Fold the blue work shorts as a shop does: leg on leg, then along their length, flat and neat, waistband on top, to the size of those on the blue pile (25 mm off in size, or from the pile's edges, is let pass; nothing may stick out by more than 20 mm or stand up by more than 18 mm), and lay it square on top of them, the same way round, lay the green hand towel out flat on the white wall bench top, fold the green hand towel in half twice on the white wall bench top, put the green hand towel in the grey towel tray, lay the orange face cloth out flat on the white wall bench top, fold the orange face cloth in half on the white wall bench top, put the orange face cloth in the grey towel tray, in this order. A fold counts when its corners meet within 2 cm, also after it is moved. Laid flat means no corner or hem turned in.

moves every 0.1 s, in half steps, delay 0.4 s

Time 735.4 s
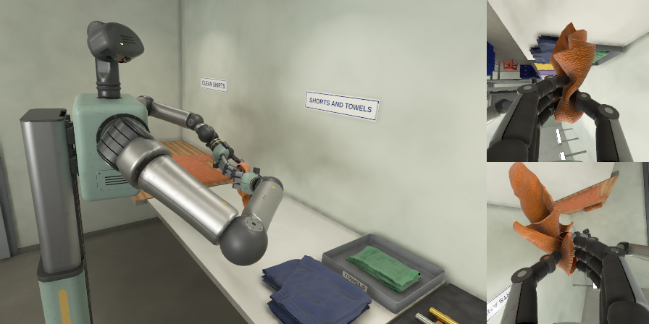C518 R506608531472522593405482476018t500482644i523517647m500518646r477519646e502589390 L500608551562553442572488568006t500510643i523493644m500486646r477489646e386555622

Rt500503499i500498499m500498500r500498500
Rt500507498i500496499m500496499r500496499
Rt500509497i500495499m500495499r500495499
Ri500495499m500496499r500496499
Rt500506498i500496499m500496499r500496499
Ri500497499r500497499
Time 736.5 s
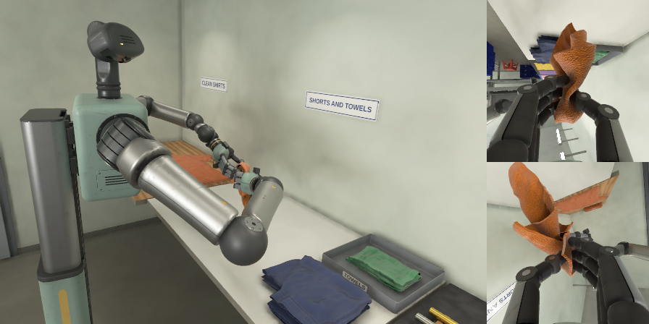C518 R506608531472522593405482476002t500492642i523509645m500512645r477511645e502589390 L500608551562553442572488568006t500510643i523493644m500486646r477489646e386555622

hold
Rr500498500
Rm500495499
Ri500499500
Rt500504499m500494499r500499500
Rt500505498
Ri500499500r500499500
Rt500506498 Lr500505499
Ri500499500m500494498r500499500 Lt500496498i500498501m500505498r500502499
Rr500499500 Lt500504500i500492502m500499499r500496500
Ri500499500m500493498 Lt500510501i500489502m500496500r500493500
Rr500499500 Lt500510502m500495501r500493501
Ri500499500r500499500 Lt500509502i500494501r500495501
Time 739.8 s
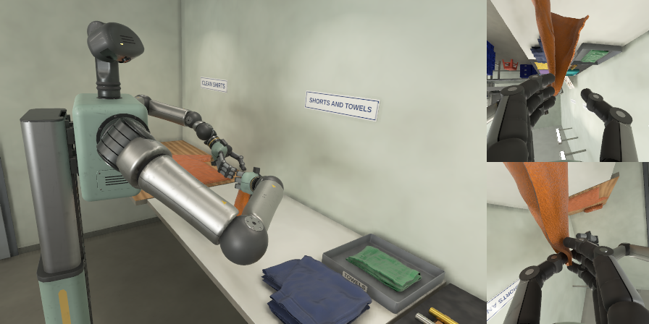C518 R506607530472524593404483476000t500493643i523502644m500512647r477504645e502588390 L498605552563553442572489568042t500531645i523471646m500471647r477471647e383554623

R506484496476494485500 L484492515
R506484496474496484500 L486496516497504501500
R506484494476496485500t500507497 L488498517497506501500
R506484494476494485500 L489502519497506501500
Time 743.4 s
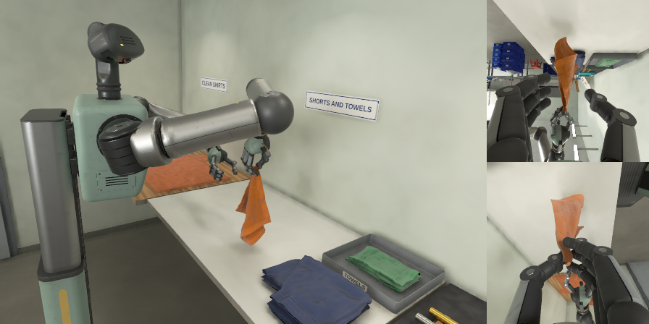C518 R514595526496595531409509461000t500494643i523501644m500512647r477503645e516529430 L488618575546549426586495550054t500537645i523465646m500465647r477465647e379556622

hold
hold
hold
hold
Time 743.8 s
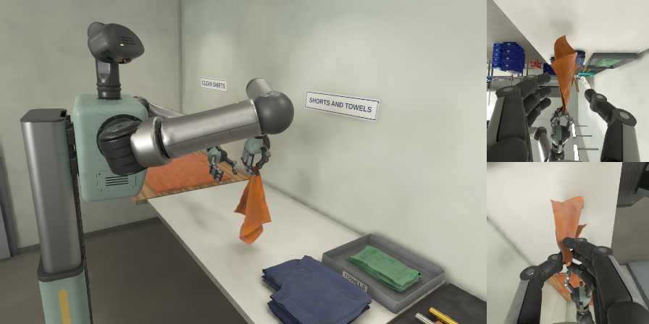C518 R514595526496595531409509461000t500494643i523501644m500512647r477503645e516529430 L488618575546549426586495550054t500537645i523465646m500465647r477465647e379556622

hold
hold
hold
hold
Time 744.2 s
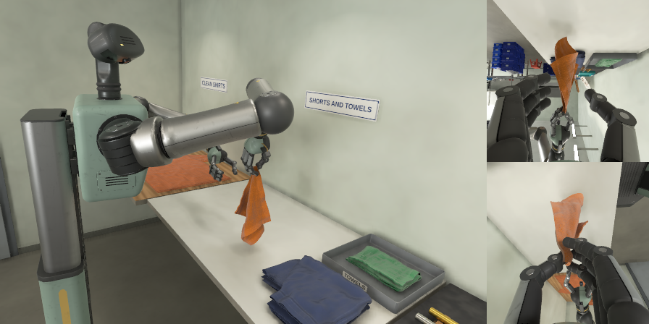C518 R514595526496595531409509461000t500494643i523501644m500512647r477503645e516529430 L488618575546549426586495550054t500537645i523465646m500465647r477465647e379556622

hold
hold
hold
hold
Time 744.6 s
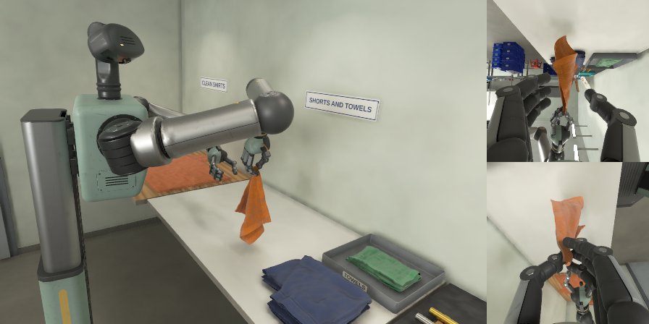C518 R514595526496595531409509461000t500494643i523501644m500512647r477503645e516529430 L488618575546549426586495550054t500537645i523465646m500465647r477465647e379556622

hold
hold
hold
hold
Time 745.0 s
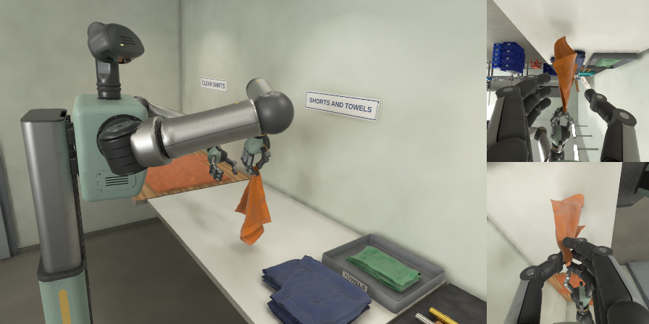C518 R514595526496595531409509461000t500494643i523501644m500512647r477503645e516529430 L488618575546549426586495550054t500537645i523465646m500465647r477465647e379556622

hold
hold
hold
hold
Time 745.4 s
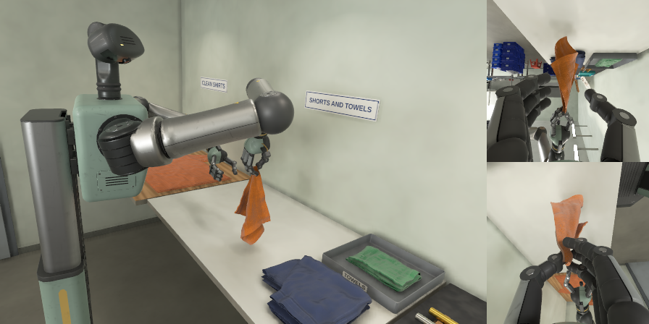C518 R514595526496595531409509461000t500494643i523501644m500512647r477503645e516529430 L488618575546549426586495550054t500537645i523465646m500465647r477465647e379556622

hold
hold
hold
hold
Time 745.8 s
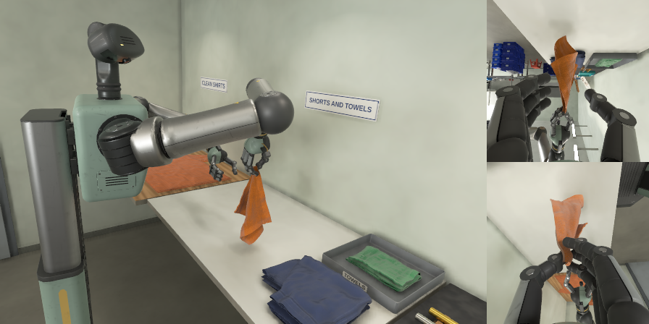C518 R514595526496595531409509461000t500494643i523501644m500512647r477503645e516529430 L488618575546549426586495550054t500537645i523465646m500465647r477465647e379556622

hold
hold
Re497490501 L499498497500498500500t500499500i500501500m500501500r500501500
R498498499501502498500e494482504 L499500496500496500500t500496500i500504500m500504500r500504500
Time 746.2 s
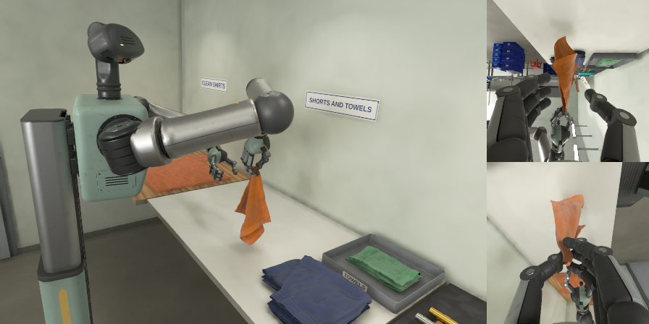C518 R514595526496595531409509461000t500494643i523501644m500512647r477503645e516529430 L488618575546549426586495550054t500537645i523465646m500465647r477465647e379556622

R498496506501506498500e495482509 L498502495500492500500t500497500i500501500m500502500r500501500
R498498510500508500500e495484515 L498502495501488498500t500493499i500503500m500504499r500503500
R496496516500510500500e494484517 L499504496501484496500t500498500m500502500r500503500
R498496518500512500500e494488521 L498508495501480496500t500497500m500503500
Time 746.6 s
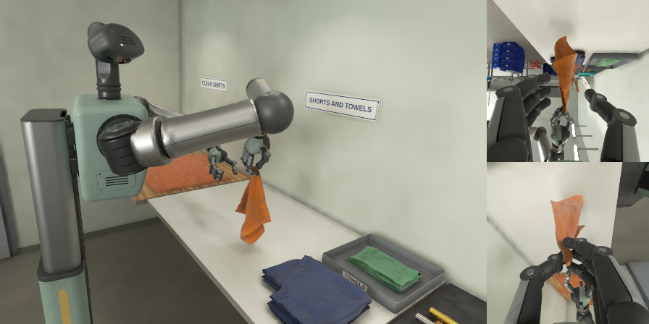C518 R514595526497595531409509461000t500494643i523501644m500512647r477503645e516528430 L488618575546549426586495551054t500537645i523465646m500465647r477465647e379556622

R499496521502514501500e493486525 L498508495501478498500t500493498i500505499m500505499r500505499
R498496523502516501500e492486527 L498508493501476496500t500501500i500501500m500501500r500501500
R498494523501516498500 L499510491501474496500t500502500m500499500
R498496523501516498500 L499508491499474496500
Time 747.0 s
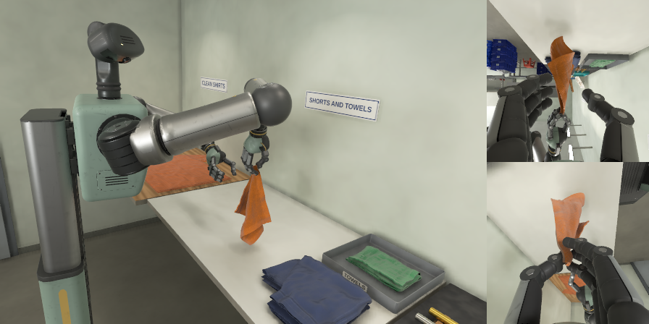C518 R514595528499595531406510466000t500494643i523501644m500512647r477503645e514524433 L488619575553549431581494558046t500532645i523468646m500469647r477468647e375557622

R497496525500516500500 L498508493499474496500
R497496525500516500500 L496510492501474496500
R497496525501516498500 L496510492501474496500
R498496523503516499500 L499510491501476496500
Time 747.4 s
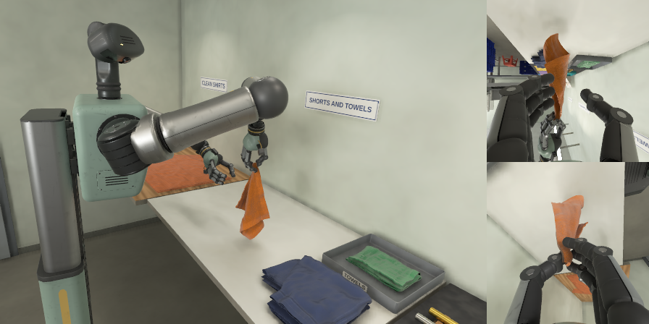C518 R514594535503595531403510478000t500494643i523501644m500512647r477503645e513521439 L488622574567548443568492573043t500531644i523470646m500471647r477470647e367558621

R498496523502516501500e488492532 L501510492501476496500
R500496523500516500500e486486533 L501510492501474496500
R497496525500516500500e485488535 L499510491501474498500
R497494525501516498500e484488532 L496508492501474496500
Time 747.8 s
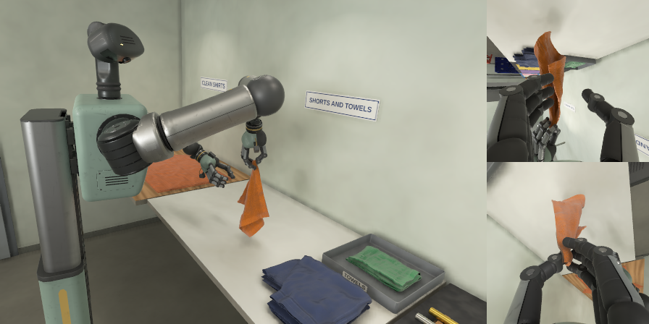C518 R514593540506595530401510489000t500494643i523501644m500512647r477503645e511520445 L488624573577546456554490584045t500532644i523470646m500470647r477470647e364559620

R499496521501514498500e485490531 L498508493501476496500
R497496520502514501500 L499508491501478498500
R498496516502512501500 L501506492501482498500
R500496511500508500500 L500504494501488498500
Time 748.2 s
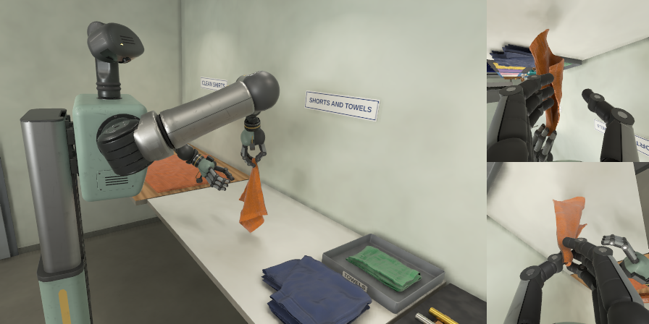C518 R514593546509595529400509501000t500494643i523501644m500512647r477503645e509518451 L489626572585545472537488592045t500532644i523470646m500470647r477470647e364561620

R500496506500506500500 L499504496501492498500
R499498502 L499502497501494498500
R498498499
hold
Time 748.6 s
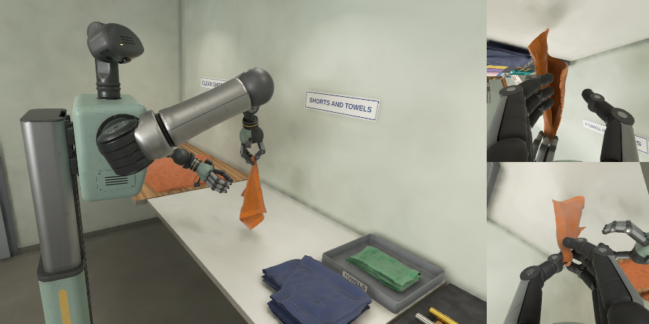C518 R514593551512595529401509511000t500494643i523501644m500512647r477503645e506517457 L489628572589543486521487597045t500532644i523469646m500470647r477470647e367564620

hold
hold
hold
hold
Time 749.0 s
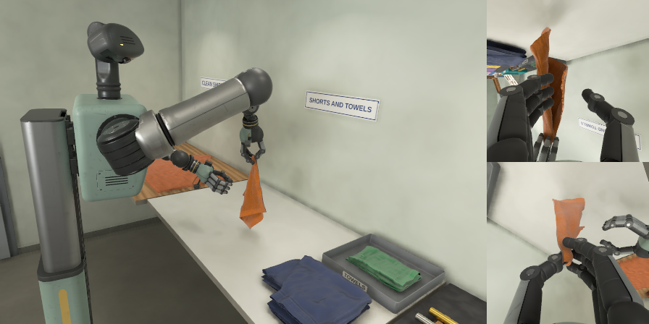C518 R514592553513595528401509514000t500494643i523501644m500512647r477503645e506517459 L489629572590542490517487598045t500532644i523469646m500470647r477470647e368566620

hold
hold
hold
hold
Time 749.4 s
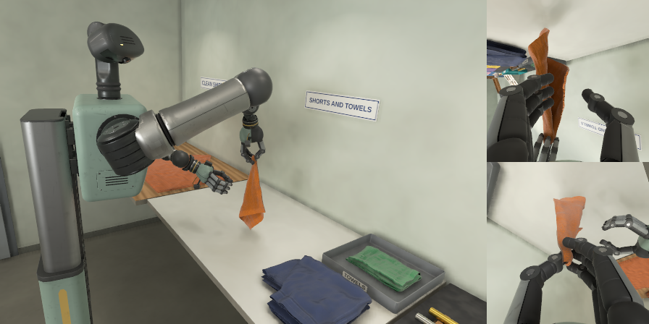C518 R514592553513595528401509514000t500494643i523501644m500512647r477503645e506517459 L489629572590542490517487598045t500532644i523469646m500470647r477470647e368566620

hold
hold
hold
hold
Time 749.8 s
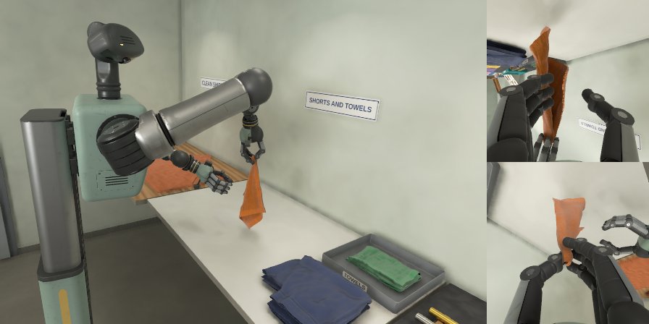C518 R514592553513595528401509514000t500494643i523501644m500512647r477503645e506517459 L489629572590542490517487598045t500532644i523469646m500470647r477470647e368566620

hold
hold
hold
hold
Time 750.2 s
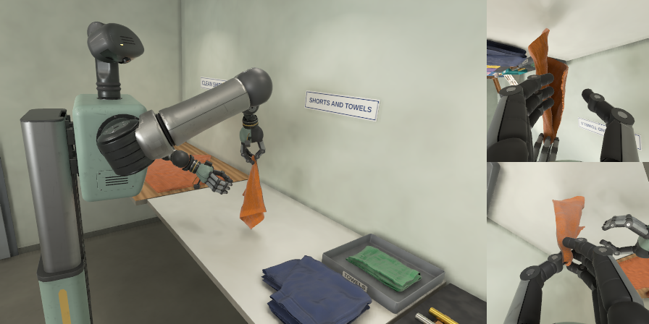C518 R514592553513595528401509514000t500494643i523501644m500512647r477503645e506517459 L489629572590542490517487598045t500532644i523469646m500470647r477470647e368566620

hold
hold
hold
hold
